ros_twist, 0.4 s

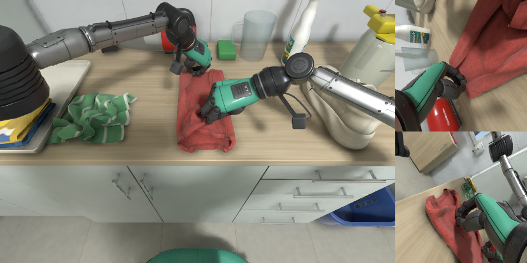R 462 -39 916, 25 37 -89, -32 90 29, 0, tips 15 42 123, 23 54 125, 6 53 125, -10 42 59, -22 41 53. L 682 20 907, 46 32 -83, -14 95 29, 0, tips 16 -46 122, 24 -56 125, 5 -53 124, -10 -43 56, -22 -42 51. Base. Head 0 46. Camera 131 -1 1293, 60 0 -80, 0 -100 0

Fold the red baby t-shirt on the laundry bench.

right_twist: {linear: {x: 0.003, y: -0.011, z: -0.001}, angular: {x: -0.38, y: -0.07, z: -0.21}}
right_gripper: {position: 0.010}
right_thumb: {thumb_x: 0.001, thumb_y: -0.013, thumb_z: 0.002}
right_index: {index_x: 0.000, index_y: 0.012, index_z: 0.000}
right_middle: {middle_x: 0.002, middle_y: 0.009, middle_z: 0.002}
right_ring: {ring_x: 0.000, ring_y: -0.002, ring_z: 0.012}
right_little: {little_x: 0.000, little_y: -0.002, little_z: 0.010}
left_twist: {linear: {x: -0.001, y: -0.017, z: -0.003}, angular: {x: -0.30, y: 0.02, z: -0.25}}
left_gripper: {position: 0.009}
left_thumb: {thumb_x: -0.003, thumb_y: 0.048, thumb_z: 0.011}
left_index: {index_x: 0.003, index_y: -0.026, index_z: 0.005}
left_middle: {middle_x: 0.003, middle_y: -0.026, middle_z: 0.006}
left_ring: {ring_x: 0.000, ring_y: 0.004, ring_z: 0.017}
left_little: {little_x: 0.002, little_y: 0.007, little_z: 0.020}
cmd_vel: {linear: {x: 0.000, y: 0.000}, angular: {z: 0.000}}
head: {pan: 0.00, tilt: 0.00}
